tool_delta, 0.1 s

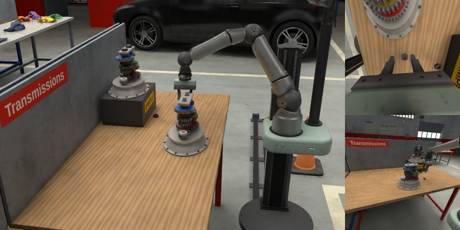R 53 735 1888, -1 99 -13, -99 0 11, 44. Camera 863, -1 39 92, 100 2 0

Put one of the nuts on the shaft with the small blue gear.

R468505537500487499500
